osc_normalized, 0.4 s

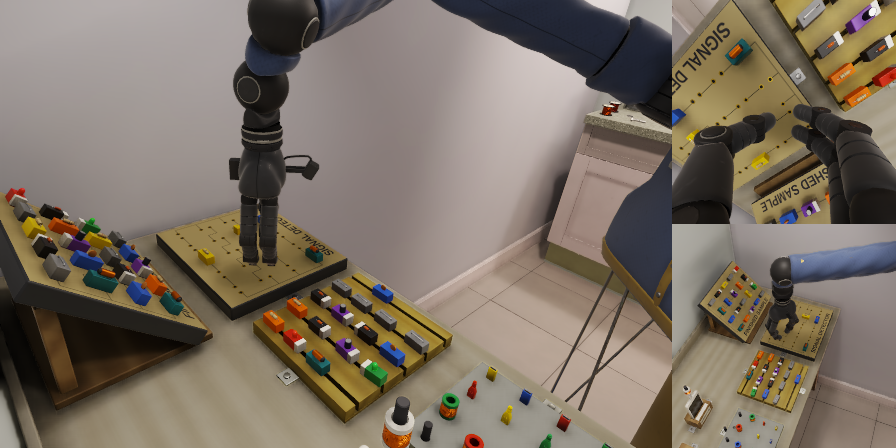R 813 33 866, -1 1 -100, -8 100 1, 21, tips 0 -22 177, 15 21 178, -15 21 178. Base. Camera 666 664 1261, 4 -88 -47, -99 -8 7

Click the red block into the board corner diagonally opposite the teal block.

[-0.299, 0.573, -0.007, -0.011, -0.003, -0.780, 0.72, 0.000, 0.000, 0.000, 0.000, 0.000, 0.000, 0.000, 0.000, 0.000, 0.000, 0.000, 0.000]
